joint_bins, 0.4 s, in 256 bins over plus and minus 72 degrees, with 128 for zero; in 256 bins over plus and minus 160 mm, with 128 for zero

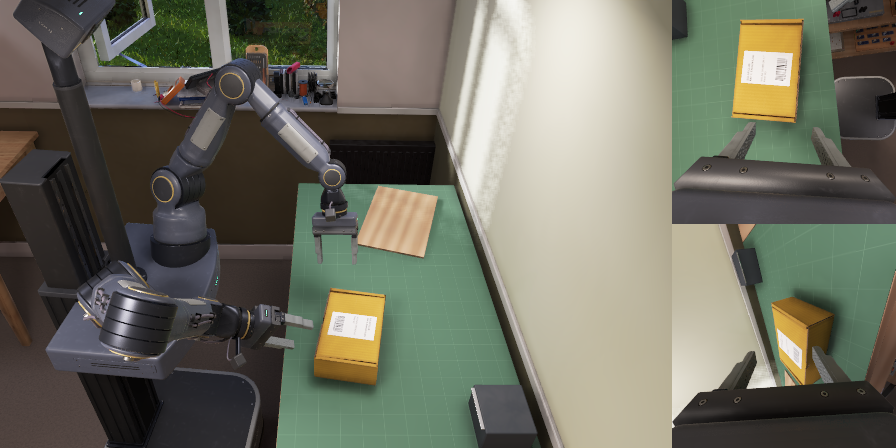R joints 38 42 35 147 -1 -57 51, 429 -147 148, 84 27 -48, -50 3 -86, 80. L joints -20 35 -16 99 14 42 -100, 498 93 171, 10 -35 -93, -99 7 -14, 80. Torso joints 564. Base. Camera 559 -904 1078, -5 78 -62, 100 8 2

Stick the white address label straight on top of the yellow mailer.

done
